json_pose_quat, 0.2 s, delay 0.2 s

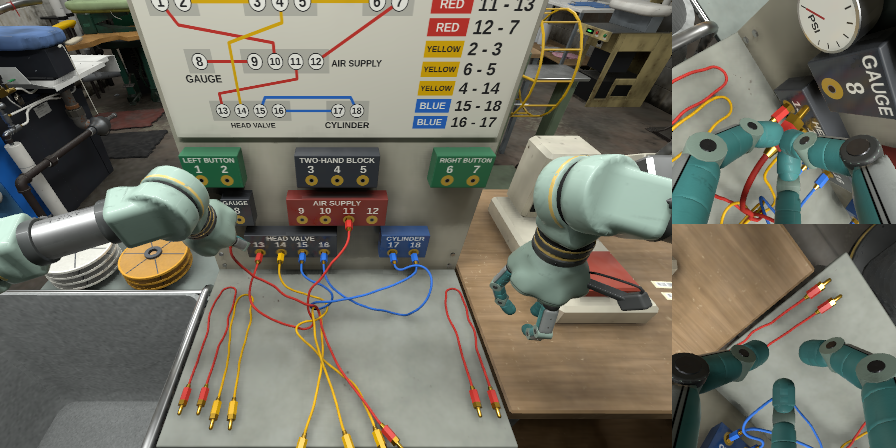R 405 -291 1099, 5 -13 -99, -34 93 -14, 27, tips 0 -21 147, 19 10 147, -19 11 147. L 580 209 1094, 60 0 -80, 80 2 60, 2, tips 0 5 142, 10 -3 145, -12 -2 145. Base. Head 0 40. Camera 111 0 1532, 76 0 -65, 0 -100 0
{"right": {"position": [0.405, -0.291, 1.099], "rotation": [0.015, -0.174, 0.982, -0.068], "gripper": 0.027, "thumb": [0.000, -0.021, 0.147], "index": [0.019, 0.010, 0.147], "middle": [-0.019, 0.011, 0.147]}, "left": {"position": [0.580, 0.209, 1.094], "rotation": [0.225, 0.665, 0.678, 0.219], "gripper": 0.002, "thumb": [0.000, 0.005, 0.142], "index": [0.010, -0.003, 0.145], "middle": [-0.012, -0.002, 0.145]}, "base": [0.000, 0.000, 0.000], "head": [0.002, 0.703]}

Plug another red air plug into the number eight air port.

{"right": {"rotation": [0.015, -0.174, 0.982, -0.067], "thumb": [0.000, -0.022, 0.146], "index": [0.019, 0.010, 0.146]}, "left": {"position": [0.591, 0.210, 1.092], "rotation": [0.224, 0.670, 0.671, 0.223], "gripper": 0.000, "thumb": [0.000, -0.002, 0.139], "index": [-0.007, 0.004, 0.134], "middle": [0.006, 0.004, 0.135]}}
